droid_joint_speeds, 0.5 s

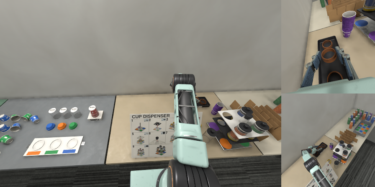R joints 13 76 -7 58 118 -52 120, 642 -398 79, 0 -79 -61, -100 0 -1, 58. Torso joints 413. Base. Camera 2 130 774, 72 -4 -69, -6 -100 0

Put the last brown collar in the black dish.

[0.02, 0.06, 0.01, -0.07, 0.00, 0.00, -0.02, 0.62, 0.000, 0.000, 0.000, 0.000]
